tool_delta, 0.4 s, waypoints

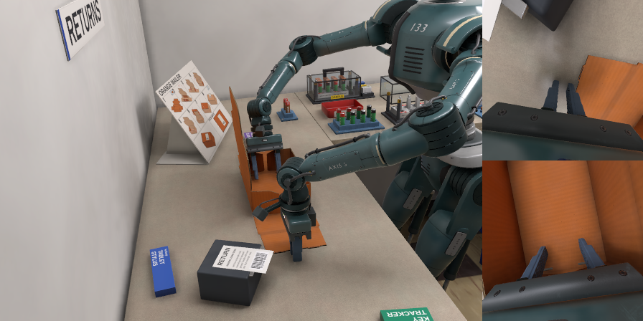R 30 663 1295, 5 91 -42, -99 -1 -14, 61. L 75 669 892, -1 100 0, -12 0 99, 16. Base. Camera 681, -3 43 90, 100 8 0

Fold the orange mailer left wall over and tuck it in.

R495501513499500500499 L501519505499500500499
